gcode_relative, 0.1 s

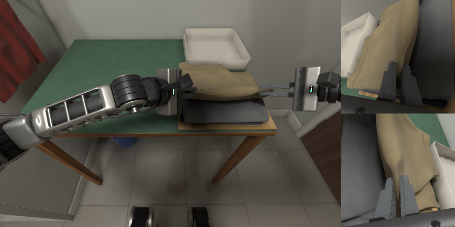R 452 -285 894, 48 72 -50, 71 2 71, 8. L 441 -63 899, 52 -69 -50, -71 -2 -71, 7. Base. Head 0 53. Camera 115 0 1220, 61 0 -79, 0 -100 0

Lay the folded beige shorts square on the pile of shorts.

T1 G91 G1 X-4.4 Y0.0 Z-4.6 A0.2 B-1.1 C0.0 S5.6
T2 G91 G1 X-4.8 Y0.0 Z-4.6 A0.0 B-1.3 C0.0 S5.2
